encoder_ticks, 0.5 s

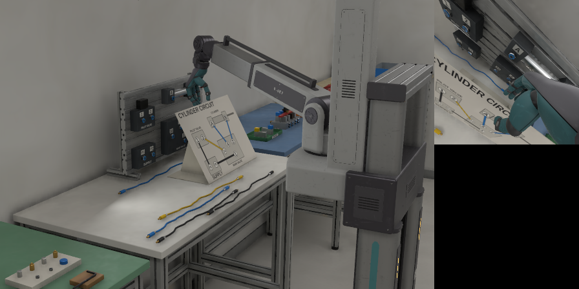R joints 24 103 215 3 -95 -22, 674 -259 276, -47 1 -88, 88 -3 -47, 50, tips 15 15 122, 21 80 123, 4 80 123, -12 81 120, -28 82 106. Torso joints 697. Base. Camera -567 1998 809, 44 -86 -27, -89 -46 0
2319,3222,215,2087,972,1801,50,15,15,122,21,80,123,4,80,123,-12,81,120,-28,82,106,697,0,0,2048

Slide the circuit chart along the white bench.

2326,3189,189,2087,1004,1793,50,15,15,122,21,80,123,4,79,123,-12,81,120,-28,82,107,697,0,0,2048
